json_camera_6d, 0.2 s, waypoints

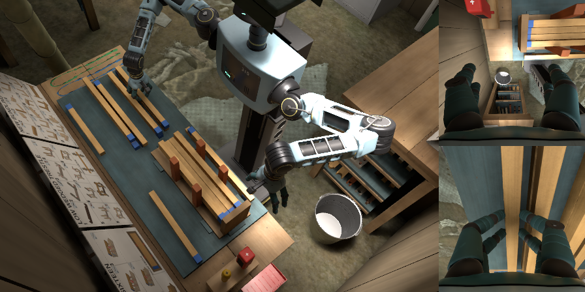R -358 -237 1658, -5 49 87, -78 53 -34, 19, tips 19 -17 131, 19 18 131, -19 18 131, -19 -17 131. L 145 140 1130, -5 50 87, -60 -71 37, 112, tips 19 66 131, 19 -66 131, -19 -66 131, -19 66 131. Base. Camera 1414, 5 -49 -87
{"right": {"position": [-0.358, -0.237, 1.658], "rotation": [0.626, 0.693, -0.358, -0.778, 0.525, -0.344], "gripper": 0.019, "thumb": [0.019, -0.017, 0.131], "index": [0.019, 0.018, 0.131], "middle": [-0.019, 0.018, 0.131], "ring": [-0.019, -0.017, 0.131]}, "left": {"position": [0.145, 0.140, 1.130], "rotation": [-0.802, 0.497, -0.331, -0.595, -0.712, 0.373], "gripper": 0.112, "thumb": [0.019, 0.066, 0.131], "index": [0.019, -0.066, 0.131], "middle": [-0.019, -0.066, 0.131], "ring": [-0.019, 0.066, 0.131]}, "base": [0.000, 0.000, 0.000]}

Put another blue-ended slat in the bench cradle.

{"right": {"position": [-0.355, -0.245, 1.639], "rotation": [0.626, 0.693, -0.359, -0.778, 0.525, -0.345], "gripper": 0.004, "thumb": [0.019, -0.006, 0.127], "index": [0.019, 0.001, 0.124], "middle": [-0.019, 0.001, 0.124], "ring": [-0.019, -0.001, 0.125]}, "left": {"position": [0.146, 0.140, 1.130], "rotation": [-0.802, 0.497, -0.331, -0.595, -0.712, 0.372], "gripper": 0.112, "thumb": [0.019, 0.066, 0.131], "index": [0.019, -0.066, 0.131], "middle": [-0.019, -0.066, 0.131], "ring": [-0.019, 0.066, 0.131]}, "base": [0.000, 0.000, 0.000]}
